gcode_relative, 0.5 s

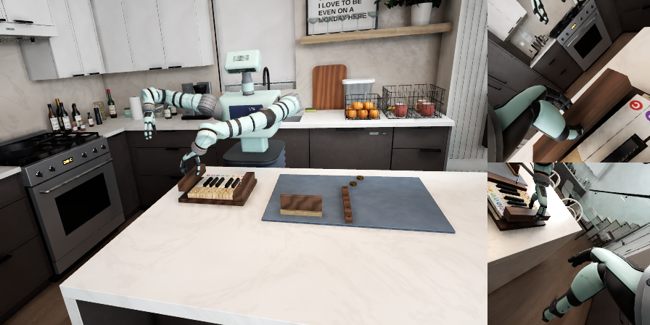R 408 -392 1121, 0 0 -100, 97 25 0, 81, tips 13 -10 103, 20 89 104, 5 90 105. L 568 -118 996, -4 -1 -100, -3 100 -1, 31, tips 13 -18 105, 20 -61 105, 6 -61 105. Base. Camera 1672 481 1450, -90 -30 -33, -29 95 -8

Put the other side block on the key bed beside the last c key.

T2 G91 G1 X-0.5 Y1.2 Z-13.8 A0.0 B0.1 C-0.5 S16.1
